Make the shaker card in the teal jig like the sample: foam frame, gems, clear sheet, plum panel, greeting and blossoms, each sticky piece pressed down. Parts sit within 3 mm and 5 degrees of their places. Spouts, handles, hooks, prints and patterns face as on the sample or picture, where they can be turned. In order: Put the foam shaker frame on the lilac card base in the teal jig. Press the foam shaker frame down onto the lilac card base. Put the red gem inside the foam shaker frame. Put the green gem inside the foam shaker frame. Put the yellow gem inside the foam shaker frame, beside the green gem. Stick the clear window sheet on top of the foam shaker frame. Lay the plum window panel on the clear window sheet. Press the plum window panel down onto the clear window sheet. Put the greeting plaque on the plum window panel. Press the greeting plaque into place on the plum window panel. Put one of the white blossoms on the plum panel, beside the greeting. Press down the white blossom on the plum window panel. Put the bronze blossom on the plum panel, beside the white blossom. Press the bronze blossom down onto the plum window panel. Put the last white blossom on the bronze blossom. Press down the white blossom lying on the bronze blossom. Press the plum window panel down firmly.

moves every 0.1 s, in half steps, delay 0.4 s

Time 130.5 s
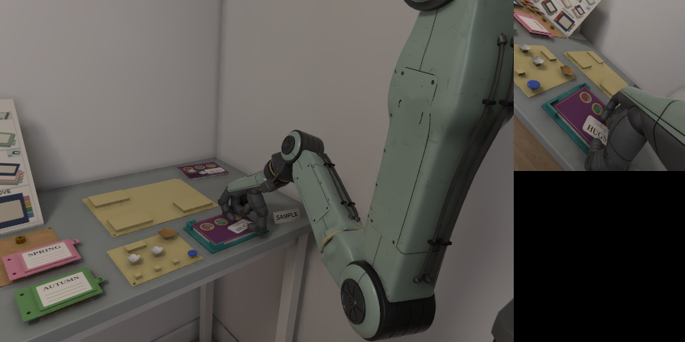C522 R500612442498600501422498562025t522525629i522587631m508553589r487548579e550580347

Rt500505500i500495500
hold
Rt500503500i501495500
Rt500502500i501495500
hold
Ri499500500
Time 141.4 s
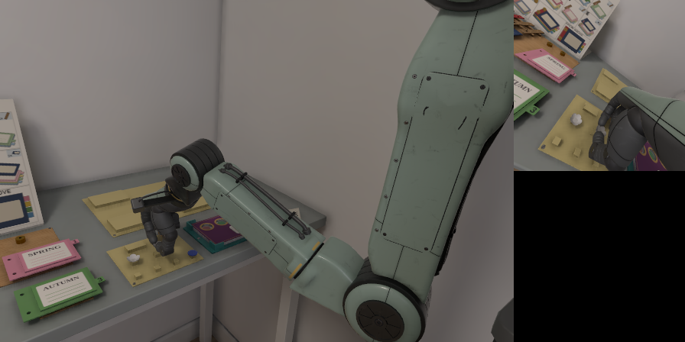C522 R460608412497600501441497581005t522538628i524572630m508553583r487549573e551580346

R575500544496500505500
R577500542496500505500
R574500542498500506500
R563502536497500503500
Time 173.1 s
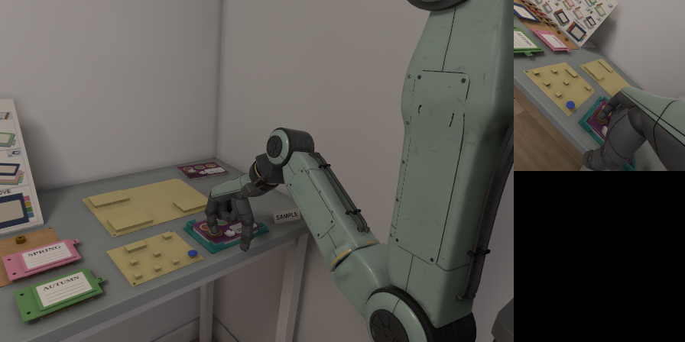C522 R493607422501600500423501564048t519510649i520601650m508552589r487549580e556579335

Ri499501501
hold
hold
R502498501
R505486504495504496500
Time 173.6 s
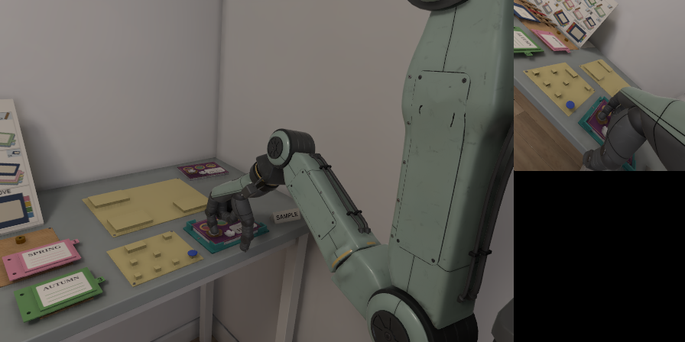C522 R493607422500600500423500564047t519510649i520601650m508552589r487549580e556579335

R510480519497510497500
R517482532498516499500
R521492541498518499500
R521506538498518496500
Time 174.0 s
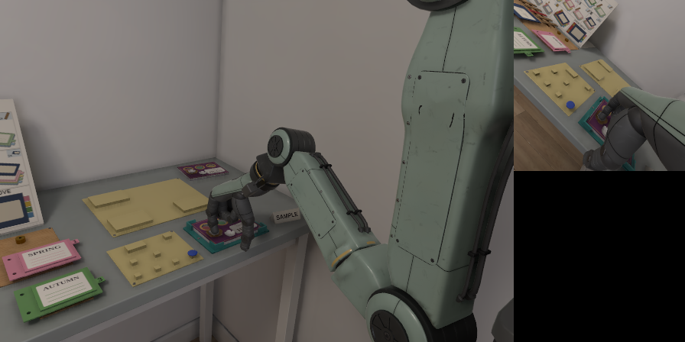C522 R494605422501600499424501565048t519510649i519602651m508552589r487549580e555579336

R513514526500514497500
R505520509
R502518501500502500500
R501514498
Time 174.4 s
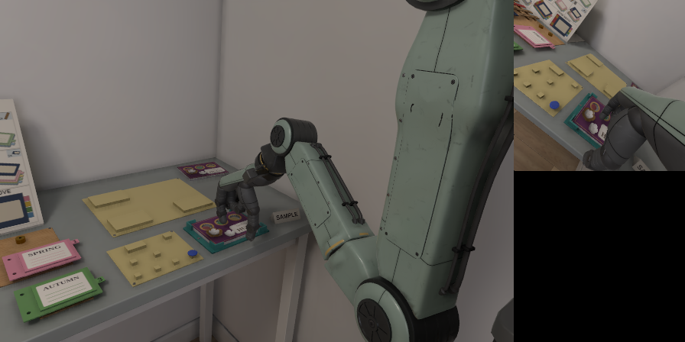C522 R498604430502600497433503574048t519510649i519602651m508552589r487549580e553580341

R501512498
R500512500i501500499
R500512500
hold
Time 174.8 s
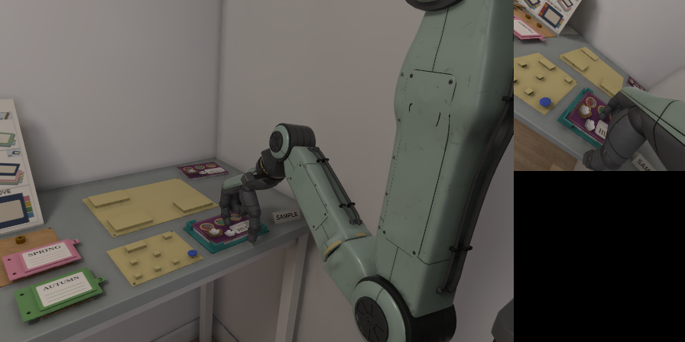C522 R498607432502600498435503576048t519510649i519602650m508552589r487549580e553579340

hold
R500492497
R501470498
R505440509
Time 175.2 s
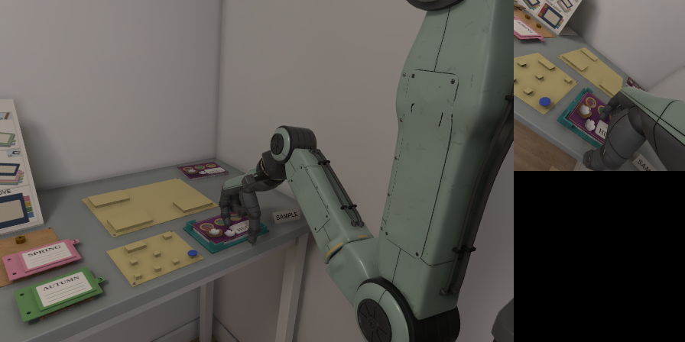C522 R498607432501600499435502576048t519510649i519601649m508552589r487549580e553579339

R512424520502500501500
R525432539503500503500
R538450554503500503500
R545474562
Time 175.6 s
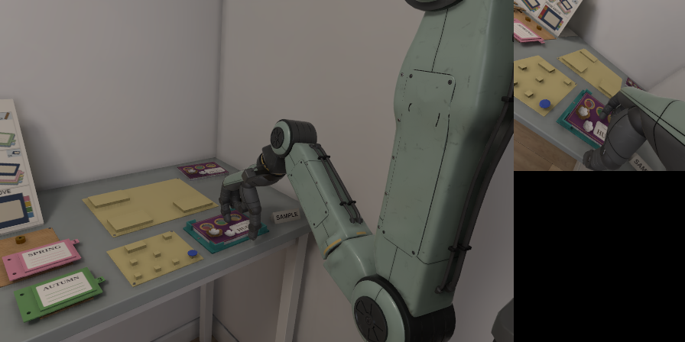C522 R499601432502600498435503576048t519510649i520602649m508552589r487549580e552580342

R543492561502500501500
R532498547503500503500
R520498529504500501500
R510498513
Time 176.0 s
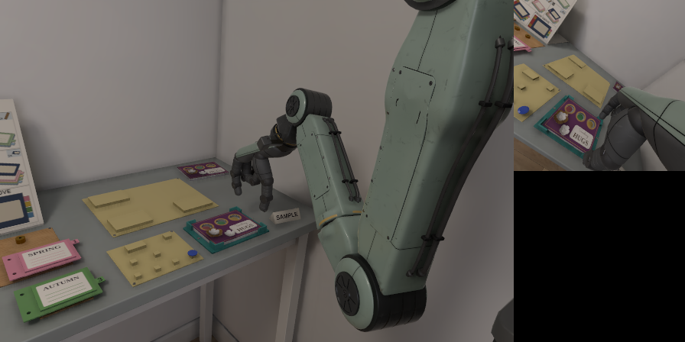C522 R506589443500600500435500576048t519510649i520602649m508552589r487549580e548579354

R502500504
hold
hold
hold
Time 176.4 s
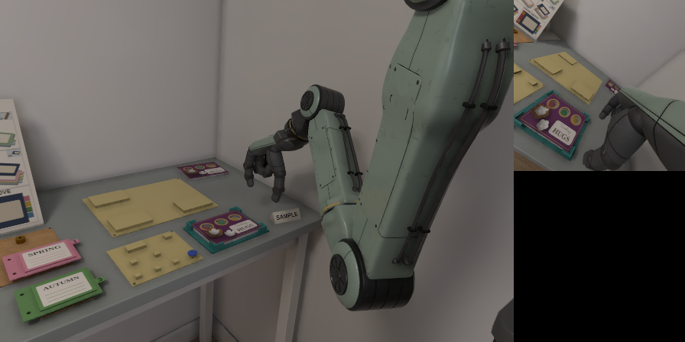C522 R511589451498600502435498576048t519510649i520602649m508552589r487549580e548579359

hold
hold
hold
hold
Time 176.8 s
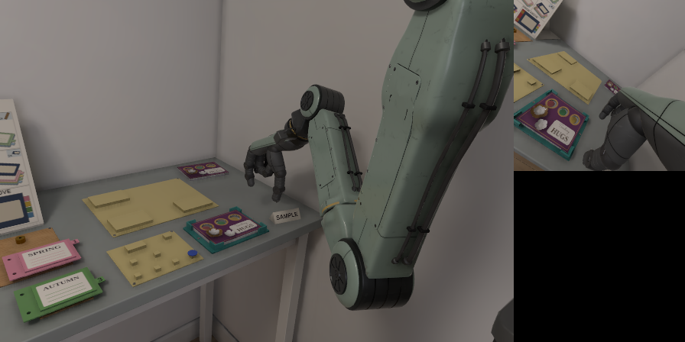C522 R511589451499600502435498576048t519510649i520602649m508552589r487549580e548579359

hold
hold
hold
hold
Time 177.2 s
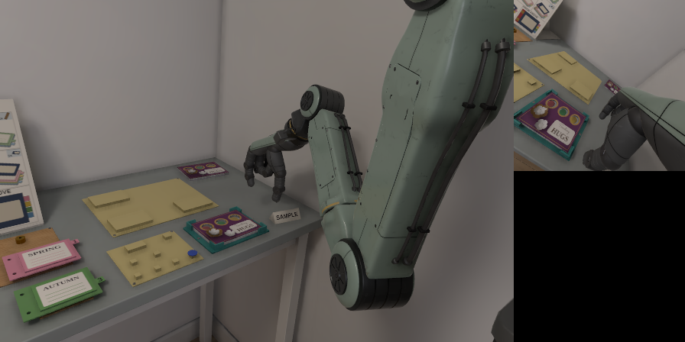C522 R511589451499600502435498576048t519510649i520602649m508552589r487549580e548579359

hold
hold
hold
hold
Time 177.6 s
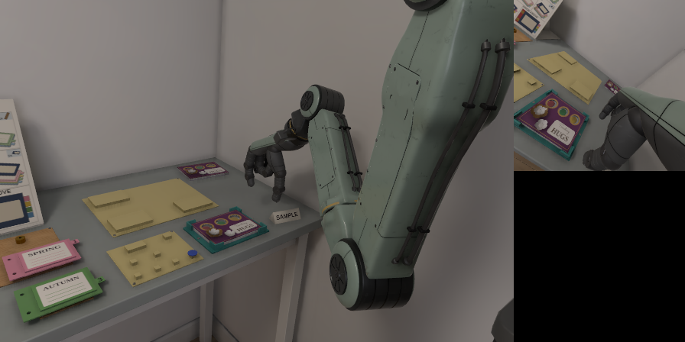C522 R511589451499600502435498576048t519510649i520602649m508552589r487549580e548579359

done
